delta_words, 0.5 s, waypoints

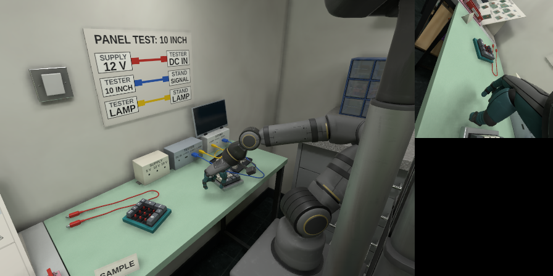R 14 447 627, -5 98 20, -99 -3 -12, 25, tips 13 13 105, 13 66 106, 5 37 62. Base. Camera 481, -1 39 92, 100 2 0

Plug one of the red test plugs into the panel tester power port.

R right 30 up 44 away 36 tipnear 9 ccw 11 tipleft 12 open 13t500490500i500509500m500499500
